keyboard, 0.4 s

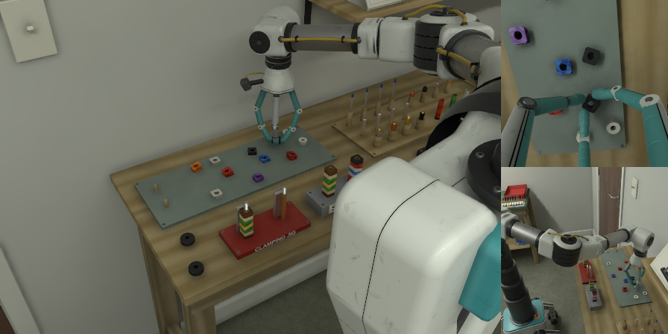R 58 721 1025, 0 100 -5, 12 5 99, 15, tips 0 -5 199, 16 9 199, -16 9 199. Camera 748, -1 62 79, 100 1 0

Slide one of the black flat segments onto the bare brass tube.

> d2 r37 s78 q12 x15
